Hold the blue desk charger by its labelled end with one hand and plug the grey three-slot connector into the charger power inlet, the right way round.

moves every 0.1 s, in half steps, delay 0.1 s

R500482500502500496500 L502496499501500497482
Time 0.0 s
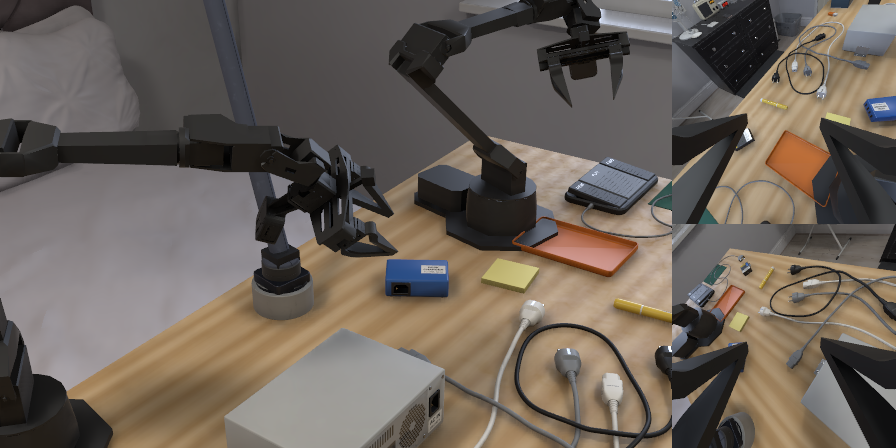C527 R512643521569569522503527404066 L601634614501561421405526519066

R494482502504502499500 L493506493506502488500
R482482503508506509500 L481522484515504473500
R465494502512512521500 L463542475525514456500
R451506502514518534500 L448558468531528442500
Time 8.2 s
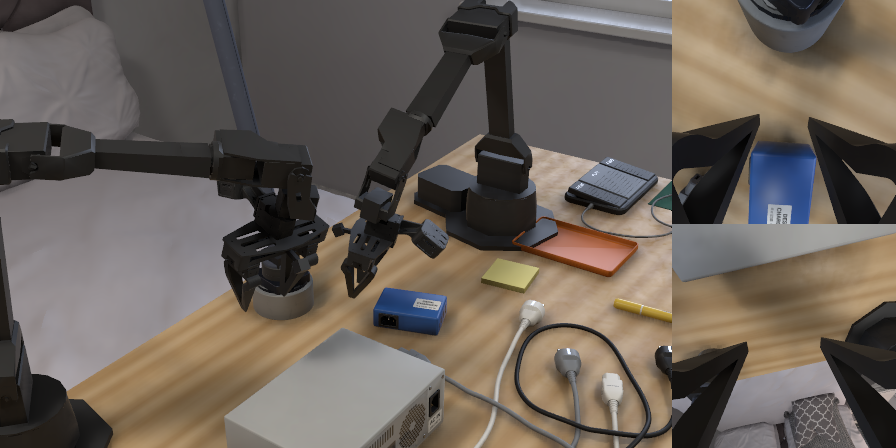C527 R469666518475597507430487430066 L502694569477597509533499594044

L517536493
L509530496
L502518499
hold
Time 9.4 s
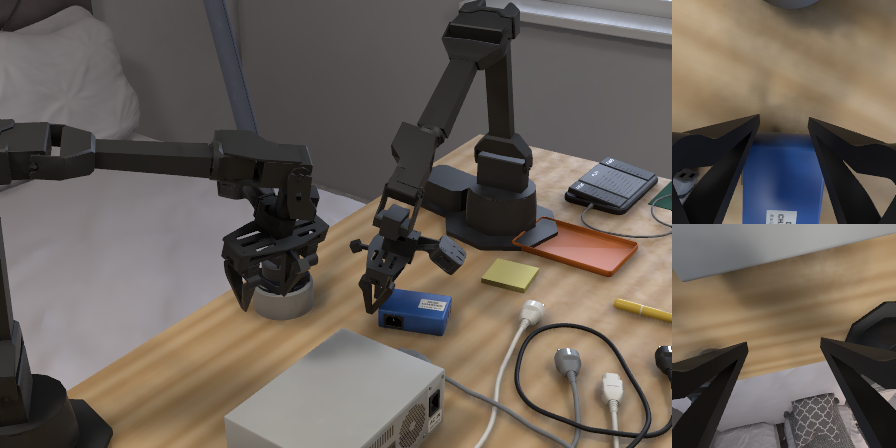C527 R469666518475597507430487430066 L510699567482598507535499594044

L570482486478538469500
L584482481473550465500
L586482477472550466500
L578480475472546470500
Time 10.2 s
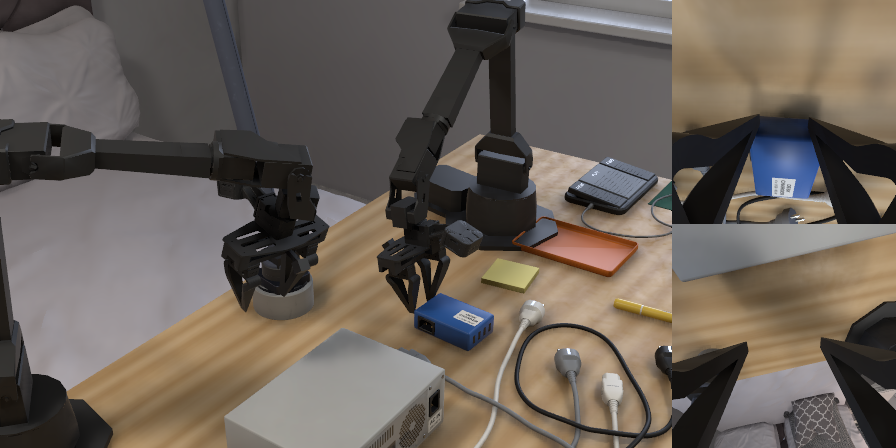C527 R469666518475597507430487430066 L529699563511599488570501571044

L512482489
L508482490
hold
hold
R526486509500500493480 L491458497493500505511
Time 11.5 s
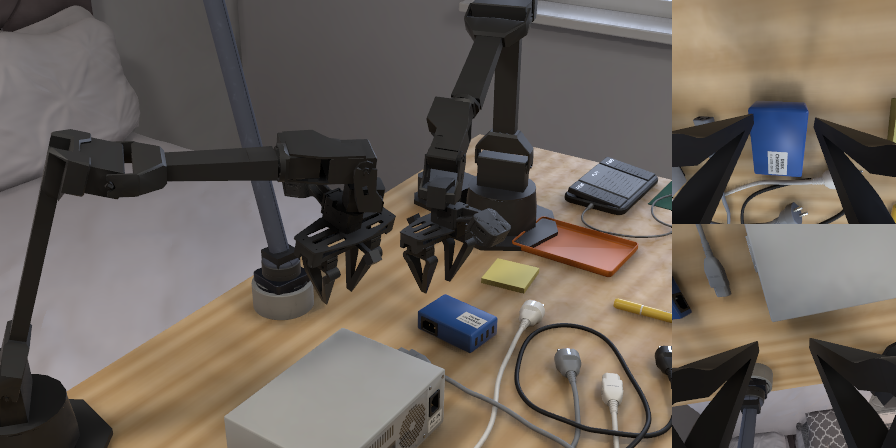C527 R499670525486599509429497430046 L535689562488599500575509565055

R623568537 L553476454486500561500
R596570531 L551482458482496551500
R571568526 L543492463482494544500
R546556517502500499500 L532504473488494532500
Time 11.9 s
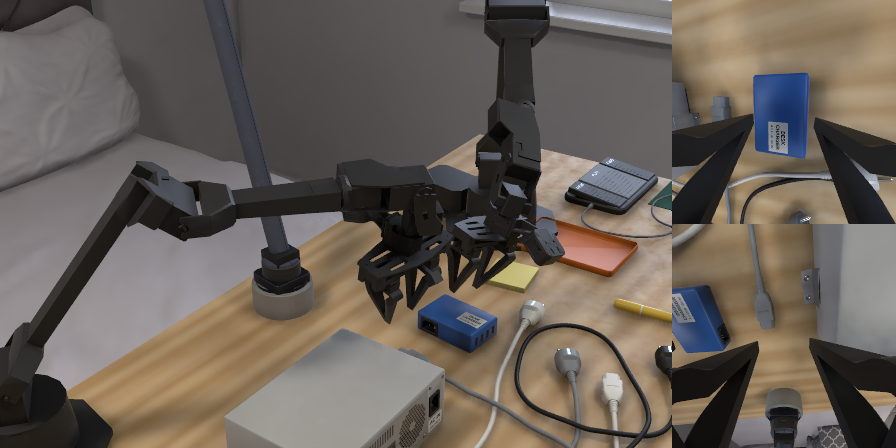C527 R518683529490599510429500430046 L544686555457590495570536562055

R528546512500500500500 L524514481493494525500
R517524507500500500500 L514512488
R510504508
hold
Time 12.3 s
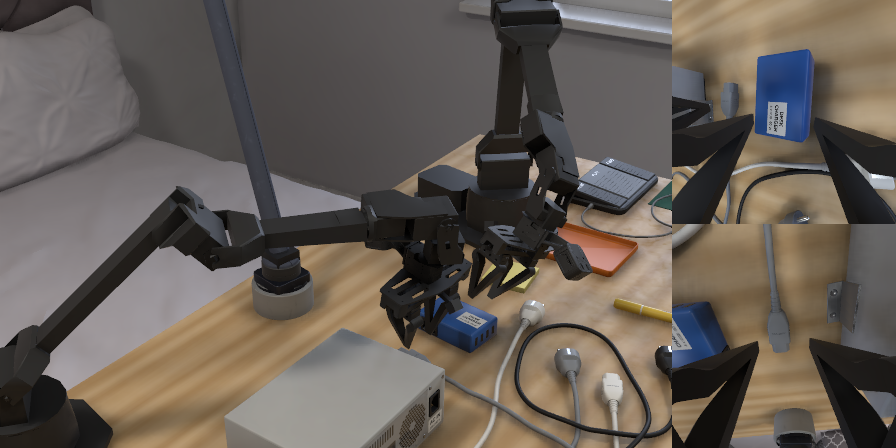C527 R522693530488599509429498430046 L548688552446584491563547562055

R506484505
R506486505
R503498505501498497500 L497506499499500503500
R502512506497496499500 L494514502500500507500
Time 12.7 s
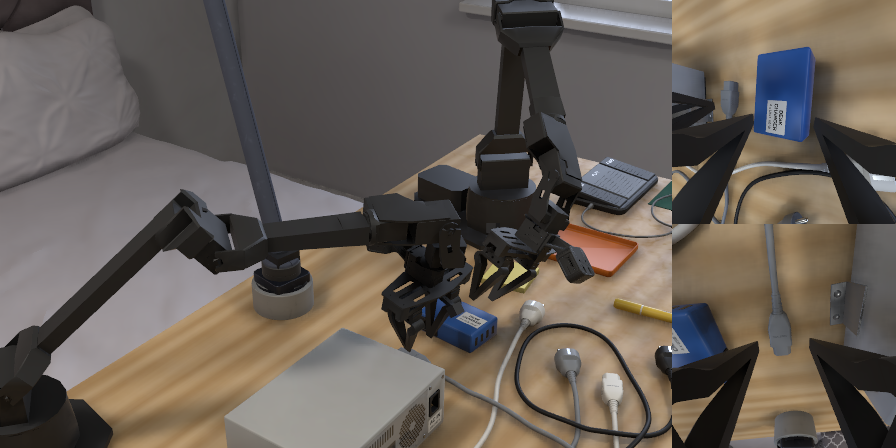C527 R522694531488599509429498430046 L548689552446584491563547562055

R506530508496494498500 L492526503501502509500
R508540512495494496500 L492532503501502509500
R509538513 L489532502
R506534508 L489528502
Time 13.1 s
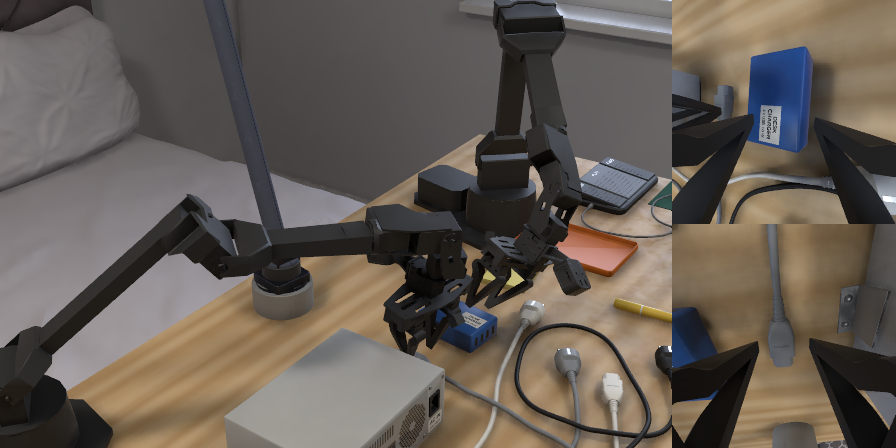C527 R522700532487599506431496428046 L547694553442581493562549561055

R503526505 L488522501499500503500
R501520502 L490518500
hold
L494504499
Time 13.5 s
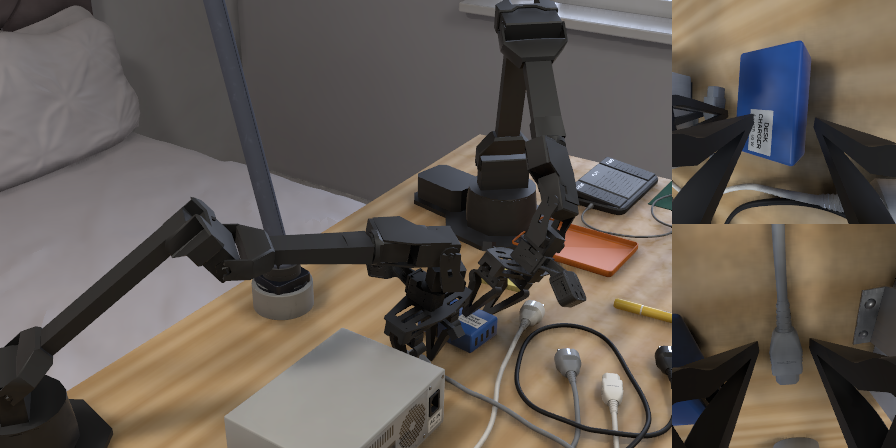C527 R522705532487599506431496428046 L545697553442581493562550561055

hold
hold
R504478502500500493497 L496498498497500499497
R506464501499500488500 L498496497
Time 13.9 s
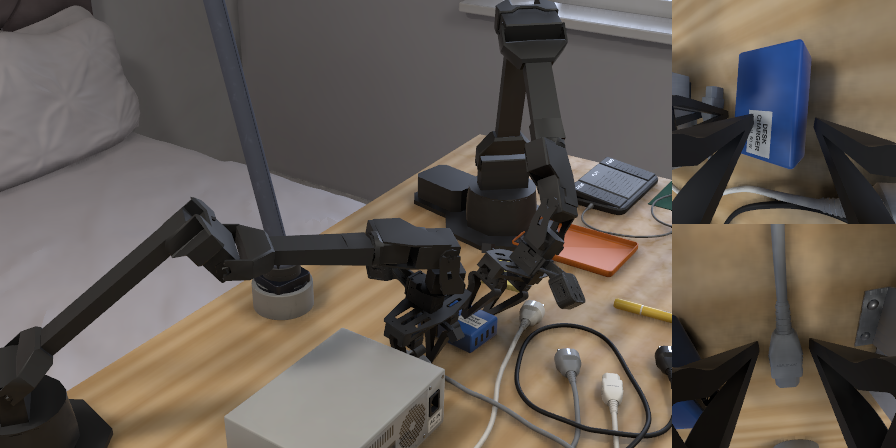C527 R522705532488599506431496428045 L545697553441581493561550561052

R506460501500500486497 L499498498498502497497
R504458499499500488497 L498502501499502496500
L501506504501502494497
R507458503502500492497 L502510506503502493500
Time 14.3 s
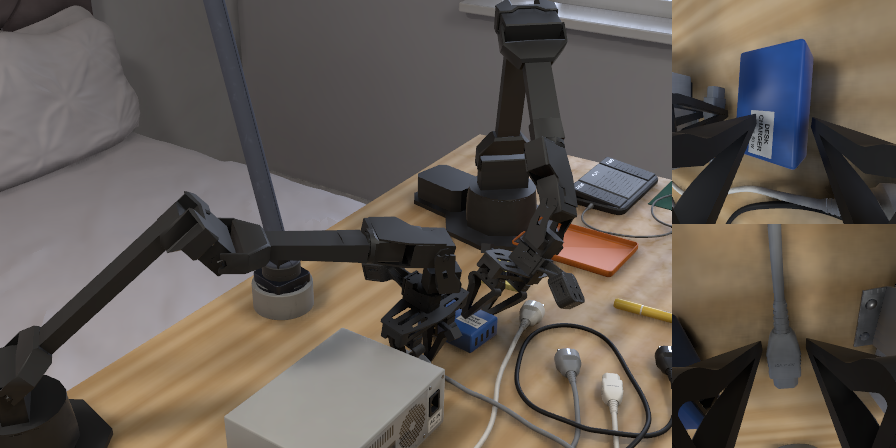C527 R522705532490599505431497428040 L545697553442581492561550561048

L502514511504502495497
R508458504503500491497 L504518512505504494500
L505520514505504494497
R509458503503500491497
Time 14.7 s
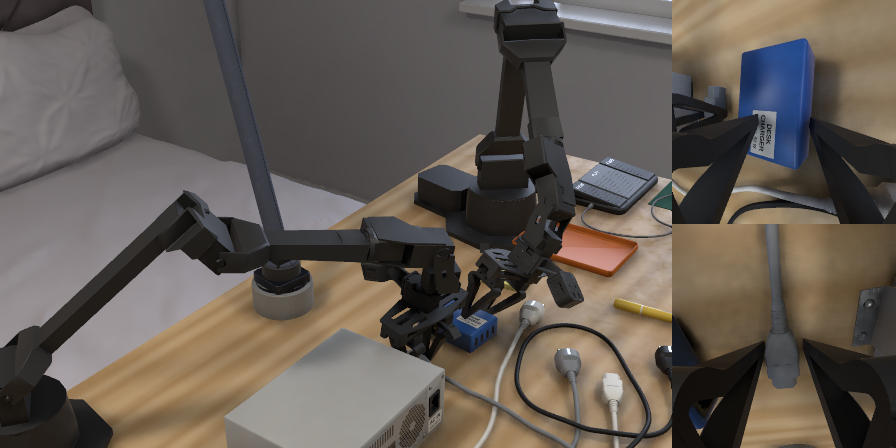C527 R521705532490599505431497428034 L545697553442581492562550561046

L506520515507504495497
R509458503502500492497 L506520515507504495497
L506520515507504495497
R509458503502500492497 L506520515507504495497
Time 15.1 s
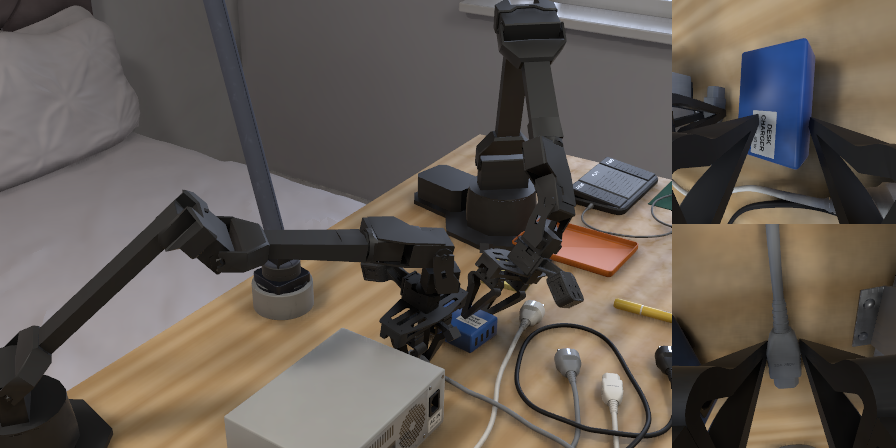C527 R521705532490599505431497428028 L545697553442581492562550561046

L506520515507502495497
R511458505503500491497 L506520515507502495497
L506520515507502495497
R511458505503500491497 L506520515507502495497
R509458506503500493497
R509458506503500493497
R509458506503500493497
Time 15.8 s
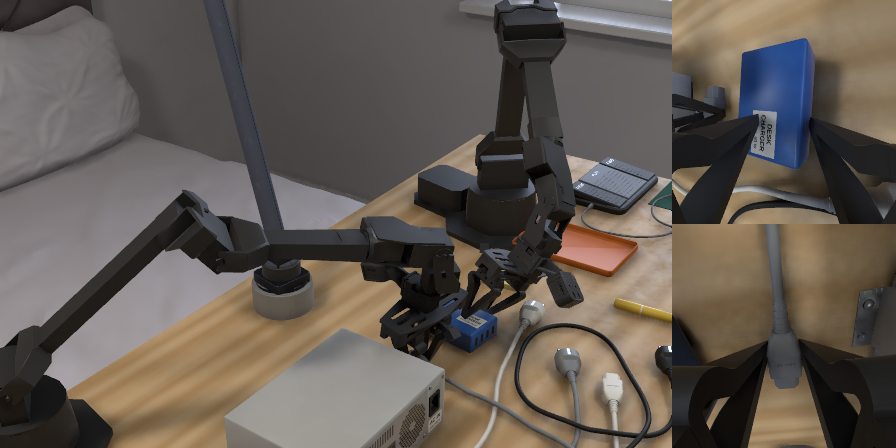C527 R521705531490599504431496428027 L545697553442581492562550561046

R512460506503500491497 L506520515507502495497
R512460506503500491497
R512460506503500491497 L506520515507502495497
R511460505503500491497
R511460505503500491497
R511460505503500491497 L506520515507502495497
R511460505503500491497
R511460505503500491497
R511460505503500491497
R509460506503500493497
R508460504503500493497 L506520515507502495497
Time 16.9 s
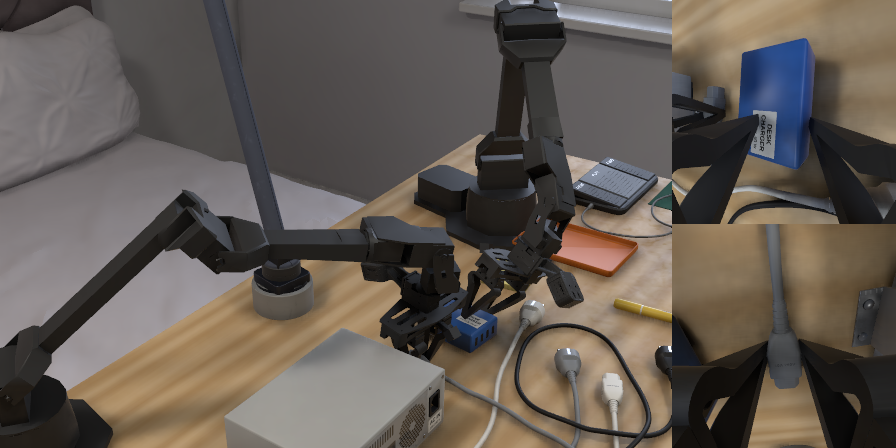C527 R522705532491599505431497428027 L545697553442581492562550561046

R509460506503500493497
R511460505503500491497 L506520515507502495497
R512460506503500491497
R512460506503500491497 L506520515507502495497
R511460505503500491497
hold
L506520515507502495497
hold
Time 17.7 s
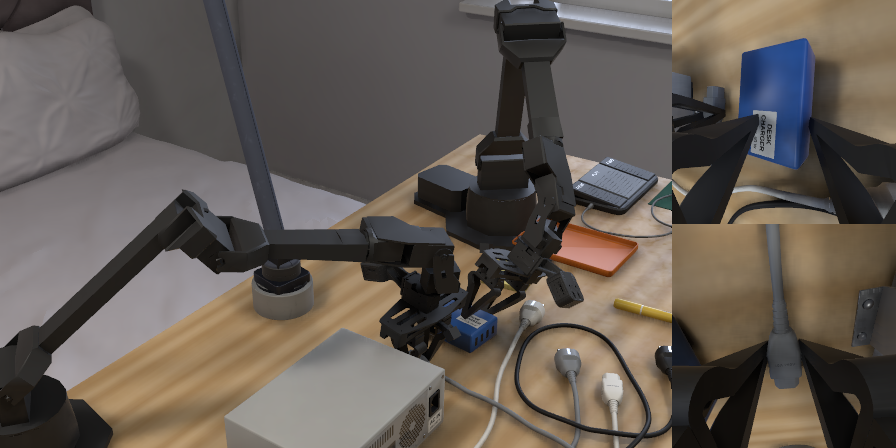C527 R521705531490599505431497428027 L545697553442581492562550561046

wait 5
R506458501504512492490
R502458496504524492490
R498454494506542491490 L506520515507502495497
R499448491505552489500
R499444496505560489500
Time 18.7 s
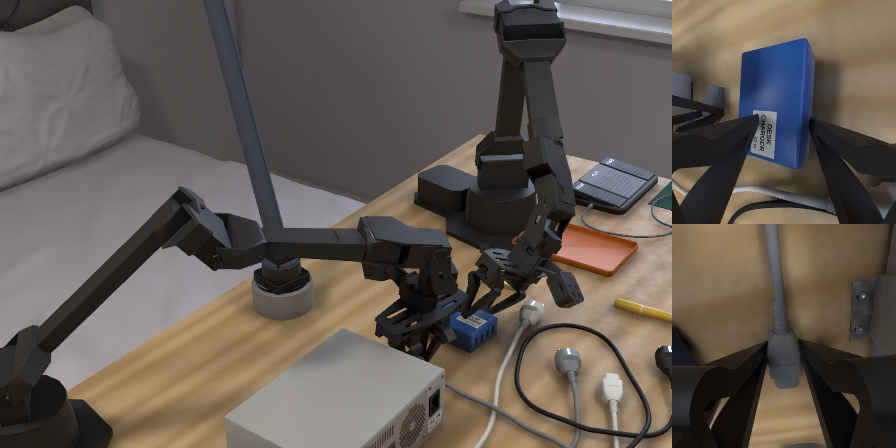C527 R520705531492599506423498437026 L545697553442581492562550561046

R496444491504574492500
R497446495506570491500
R500448507506562488500 L506520515507502495497
R500452514506560488500
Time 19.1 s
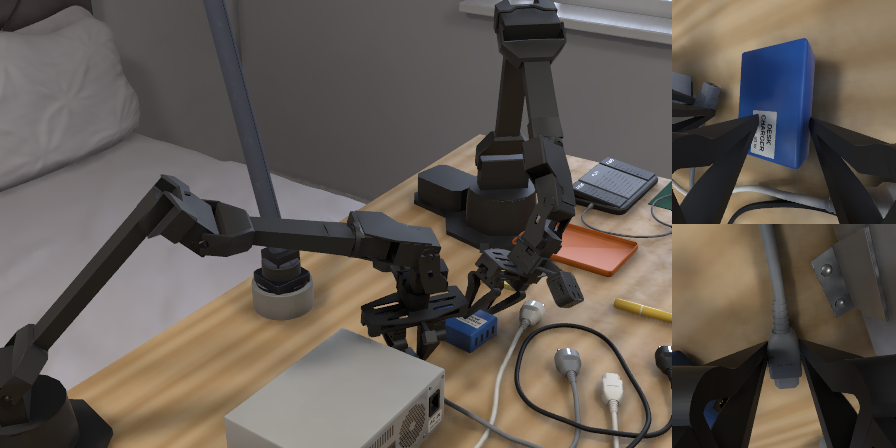C527 R518703530496599509404499471026 L545697553442581492562550561046

R501454519504560488500
R500454522504560488500
R503454525505560489500
R504458527505562489500
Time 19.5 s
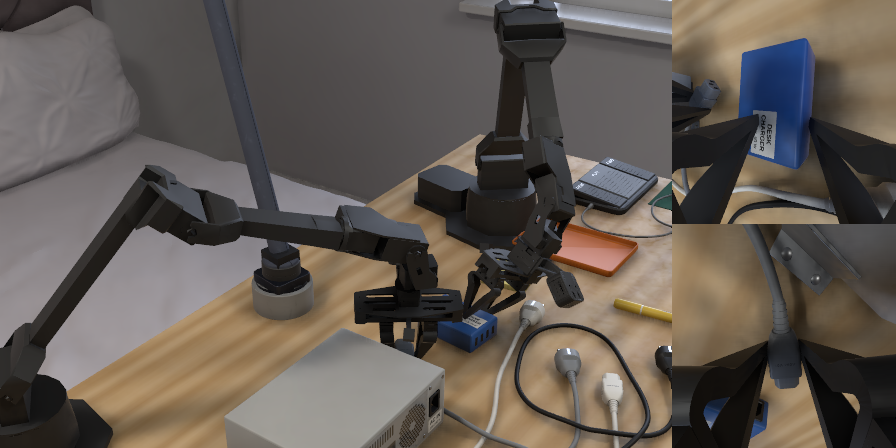C527 R517702532501600510400501506026 L545697553442581492562550561046

R504464527505562489500
R505470528505562489500
R506474530505562489500
R509476530505558489500
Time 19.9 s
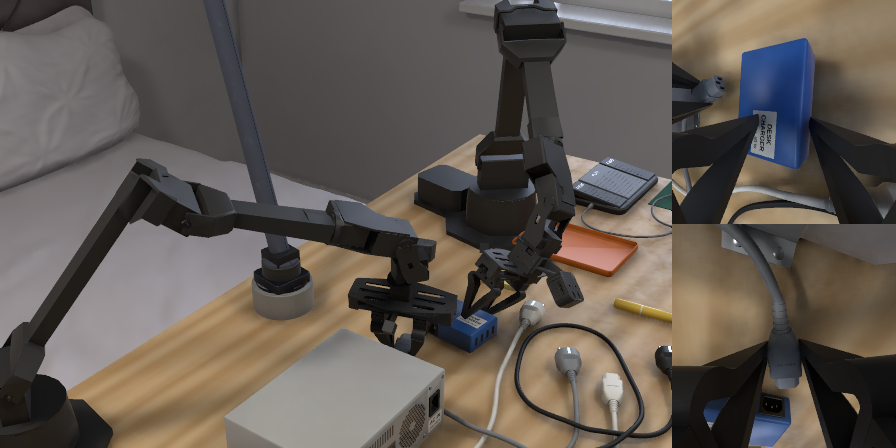C527 R517702536506599509408502540026 L545697553442581492562550561046

R512474528505552489500
R515468526505542489500
R517466525505534489500
R520468522504524492500
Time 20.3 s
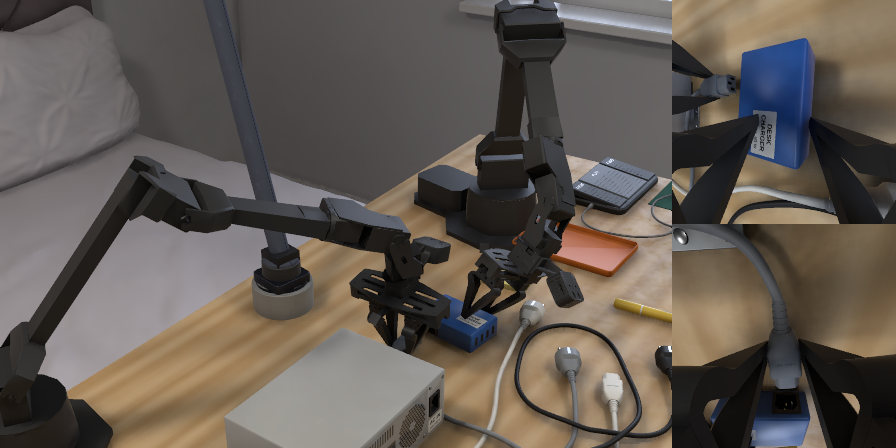C527 R517703540510599508423503564026 L545697553442581492562550561046

R523470523
R519478516502508496500
hold
hold
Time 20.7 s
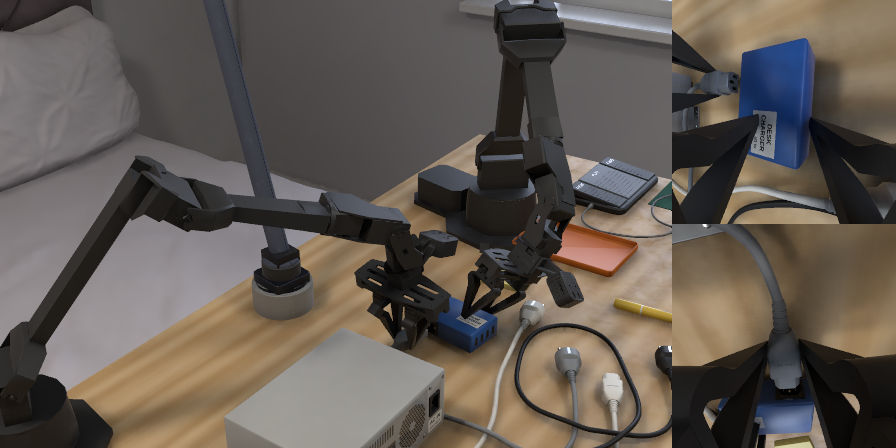C527 R519702542512599508428504569026 L545697553442581492562550561046

hold
hold
hold
R509482506
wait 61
R510484510502504496500
R513486515502506496500
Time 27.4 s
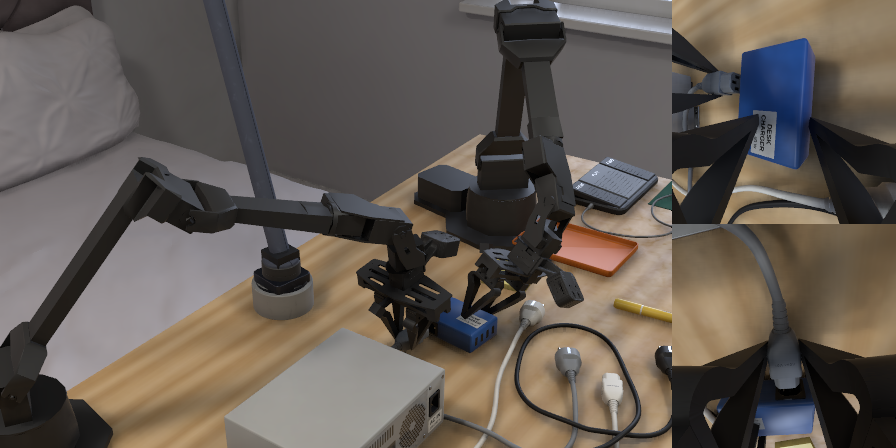C527 R520702543512599507428504569026 L545697553442581492562550561046

R516488520501506497500
R515486521501506497500
R514484520
R513482515 L506520515507502495497
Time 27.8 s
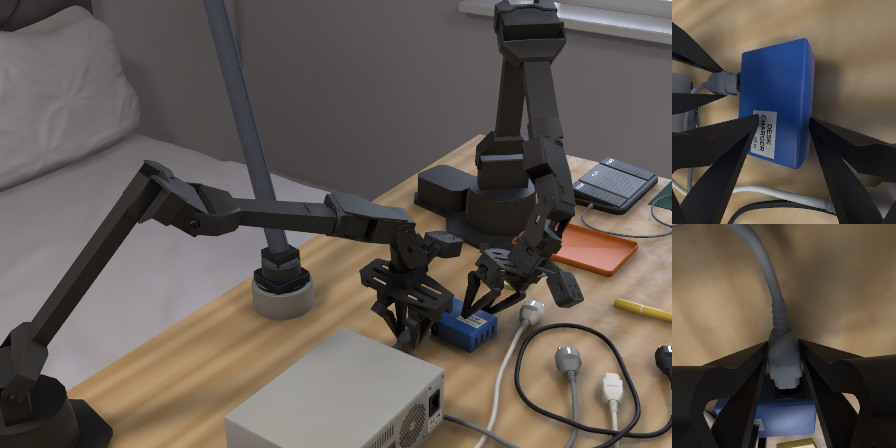C527 R521703544512599507430504571026 L545697553442581492562550561046

hold
hold
hold
hold
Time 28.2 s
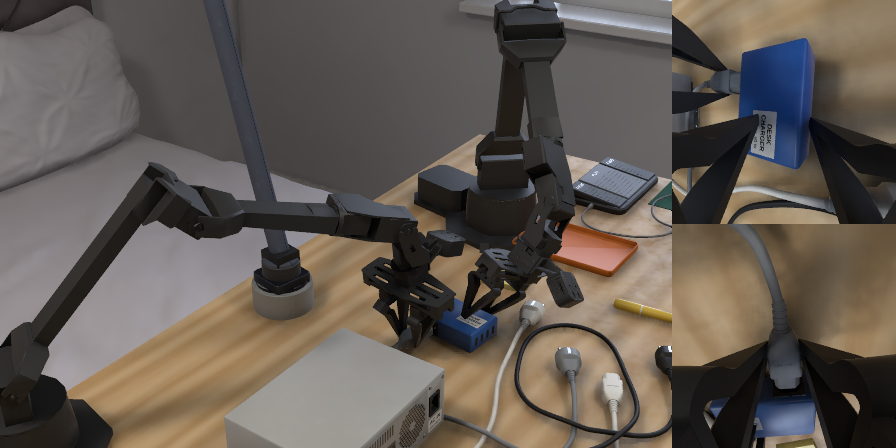C527 R521703545512599506430504571026 L545697553442581492562550561046

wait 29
R508480512
R510480515505502497500
R513480518
R516480520
R517478525
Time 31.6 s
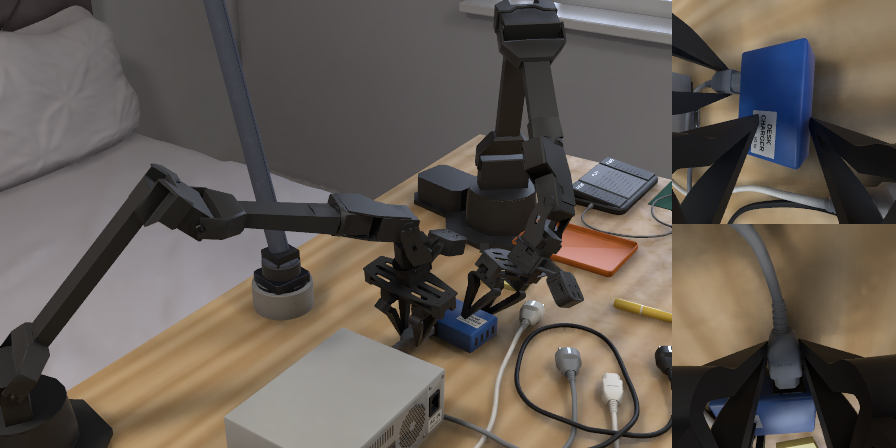C527 R522703546511599507430503571026 L545697553442581492562550561046

R518478529 L506520515507502495497
R516474533504500492500 L506520515507502495497
hold
L505520514507502495497
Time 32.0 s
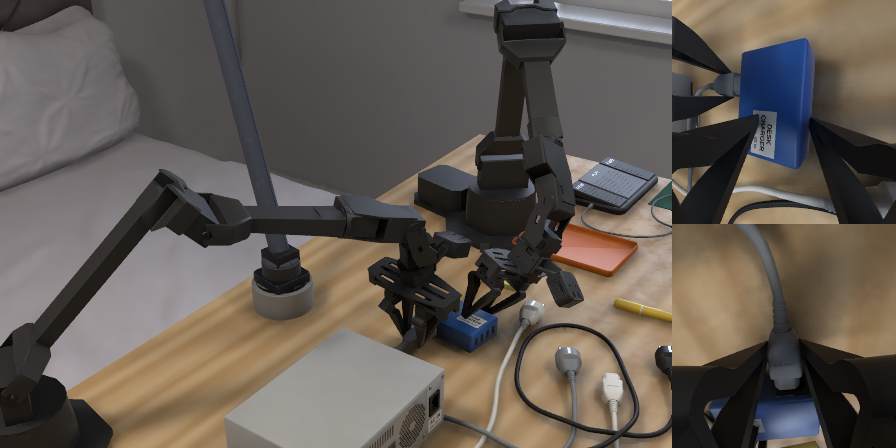C527 R523703546509599505430502572026 L545697553443581492562550560046

L505520514507502495497
L505520514507502495497
L505520514507502495497
L505520514507502495497
L505520514507502495497
L505520514507502495497
L505520514507502495497
L505520514507502495497
L505520514507502495497
L505520514507502495497
L505520514507502495497
L505520514507502495497
L505520514507502495497
L505520514507502495497
L505520514507502495497
L505520514507502495497
L505520514507502495497
L505520514507502495497
L505520514507502495497
L505520514507502495497
hold
hold
hold
hold
hold
hold
hold
L503520515507502495497
L503520515507502495497
hold
hold
hold
hold
hold
hold
hold
hold
hold
hold
hold
hold
hold
hold
hold
L503520515508502497497
L503520515508502497497
L503520515508502497497
hold
hold
hold
hold
hold
hold
hold
hold
hold
hold
hold
hold
hold
hold
hold
hold
hold
hold
hold
hold
hold
L503520515508500497497
L503520515508500497497
L503520515508500497497
L503520515508500497497
L503520515508500497497
L503520515508500497497
L503520515508500497497
L503520515508500497497
L503520515508500497497
L503520515508500497497
L503520515508500497497
L503520515508500497497
L503520515508500497497
L503520515508500497497
L503520515508500497497
L503520515508500497497
L503520515508500497497
L503520515508500497497
L503520515508500497497
L503520515508500497497
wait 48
L502520513508500497497
L502520513508500497497
L502520513508500497497
hold
L502520513508500497497
L502520513508500497497
L502520513508500497497
L502520513508500497497
L502520513508500497497
L502520513508500497497
L502520513508500497497
L502520513508500497497
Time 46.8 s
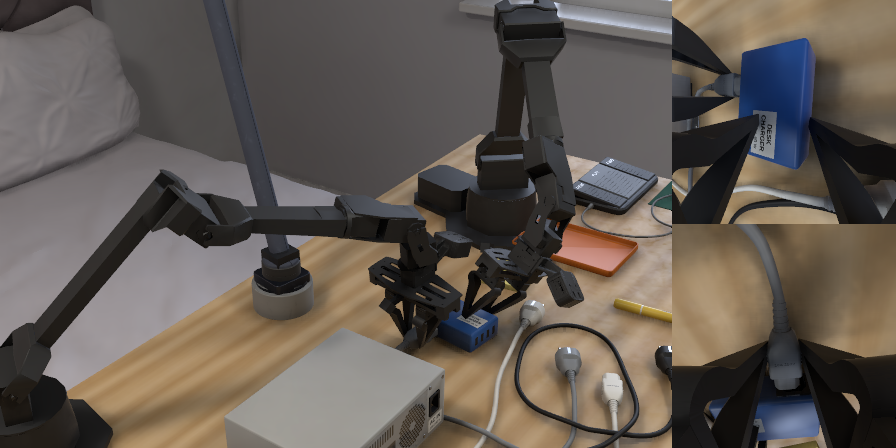C527 R523703546509599505431503572026 L545697553443582492563550560045

L502520513508500497497
L502520513508500497497
L502520513508500497497
L502520513508500497497
L502520513508500497497
L502520513508500497497
L502520513508500497497
L502520513508500497497
L502520513508500497497
L502520513508500497497
L502520513508500497497
L502520513508500497497
L502520513508500497497
L502520513508500497497
L502520513508500497497
L502520513508500497497
L502520513508500497497
L502520513508500497497
L502520513508500497497
L502520513508500497497
L502520513508500497497
L502520513508500497497
L502520513508500497497
L502520513508500497497
L502520513508500497497
L502520513508500497497
L502520513508500497497
L502520513508500497497
L502520513508500497497
L502520513508500497497
L502520513508500497497
L502520513508500497497
L502520513508500497497
L502520513508500497497
L502520513508500497497
L502520513508500497497
L502520513508500497497
L502520513508500497497
L502520513508500497497
L502520513508500497497
L502520513508500497497
L502520513508500497497
L502520513508500497497
L502520513508500497497
L502520513508500497497
R507466524505500489500 L502520513508500497497
R504460512503502491500 L502520513508500497497
R500458507 L502520513508500497497
R498454508
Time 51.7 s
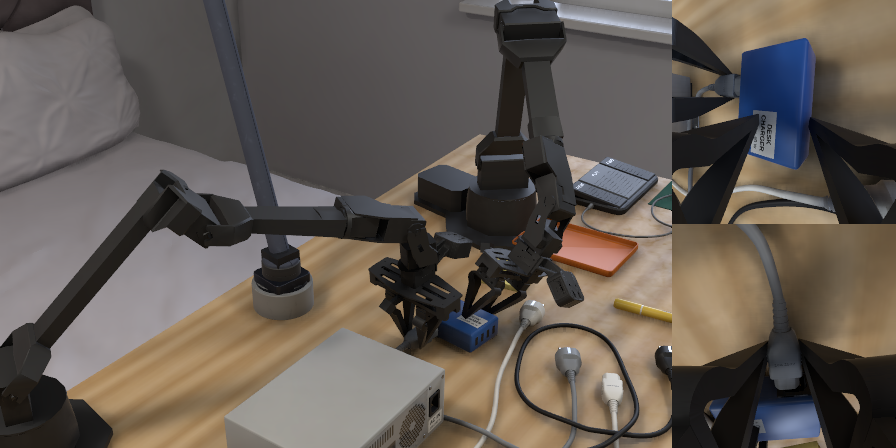C527 R523704546510599505431503572026 L545697553443581492563550560045

R501454509
R504456509503504493500
R504462512
R504470512502502496500
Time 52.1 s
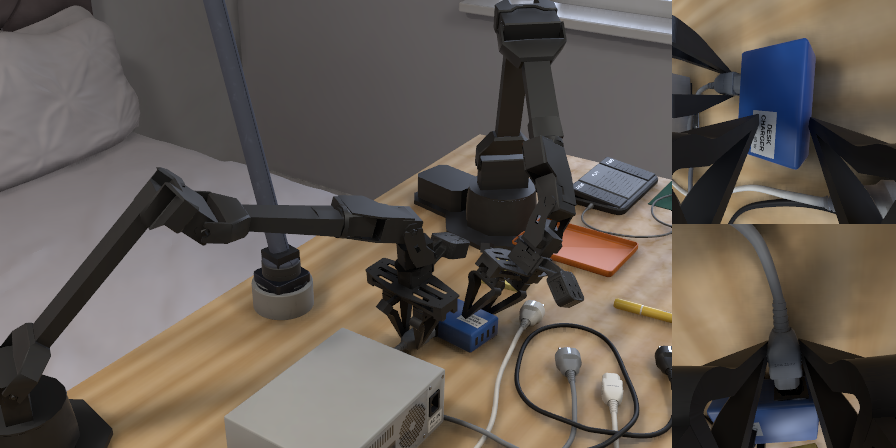C527 R522704546510599505431503572026 L545697553443581492563550560045

R505472514
hold
R508474512
hold
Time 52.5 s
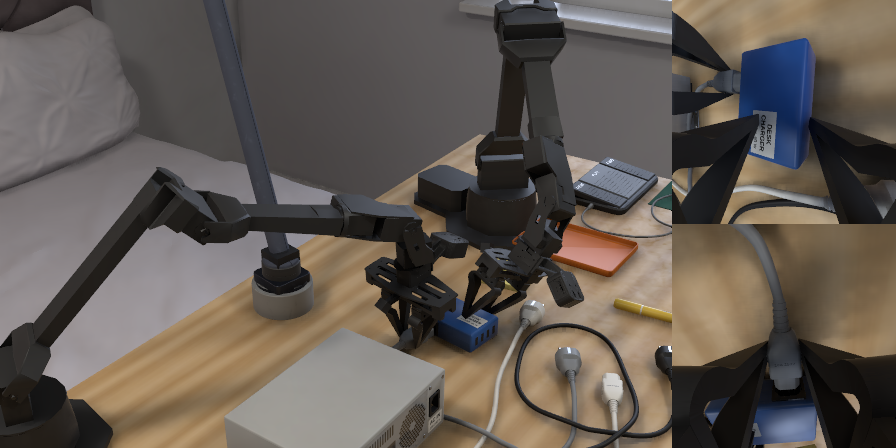C527 R522704546509599504431503572026 L545697553443581492563550560045

hold
hold
hold
hold
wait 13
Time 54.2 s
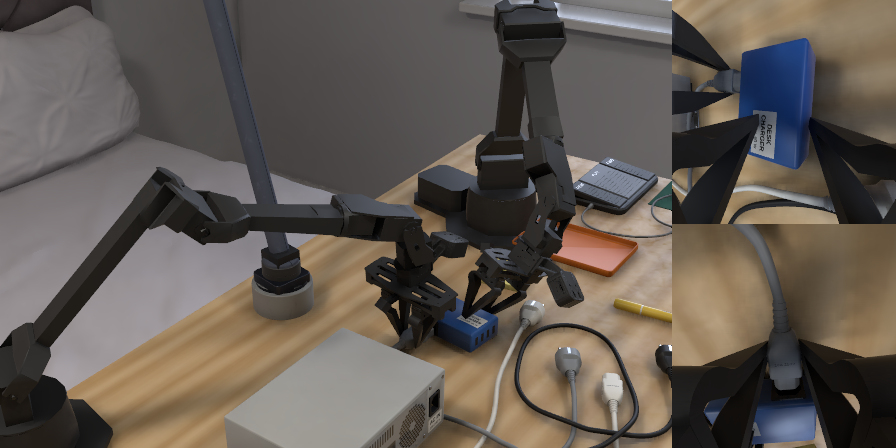C527 R522704546509599504431503572026 L545697553443581492563550560045

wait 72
R508474509
R510474510505500494500
R511476512
R511478512504502495500
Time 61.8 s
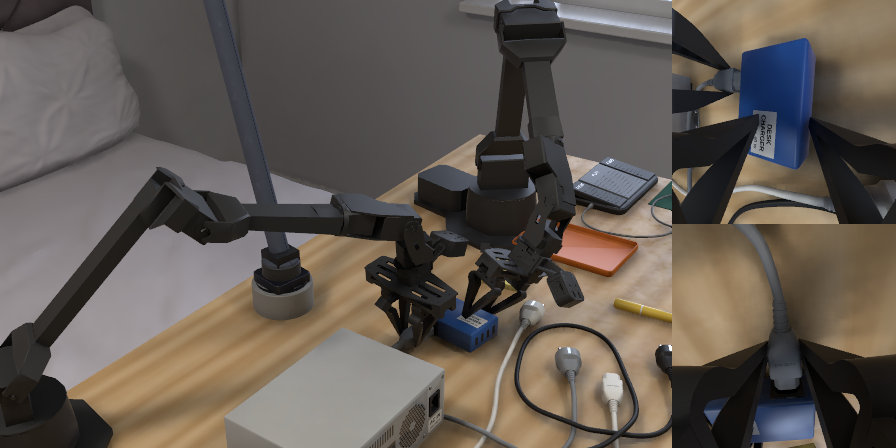C527 R522703547509599505431503572026 L545697553443581492563550560045

R511478512
R511480512
R511482512
R510482515
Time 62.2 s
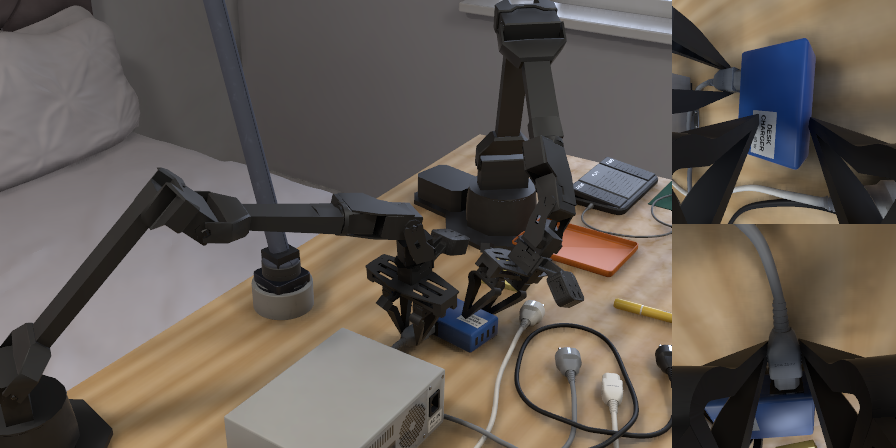C527 R522703547510599505431503572026 L545697553443581492563550560045

R513480515502500496500
R513480515
R514478517
R513478518
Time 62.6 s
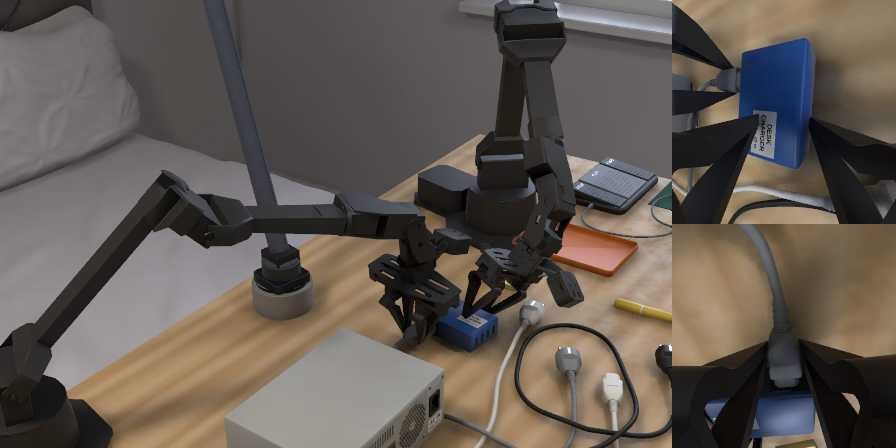C527 R523703548509599505431503572026 L545697553443581492563550560045

R513478518503500493500
L502520513507500495497
L502520513507500495497
hold
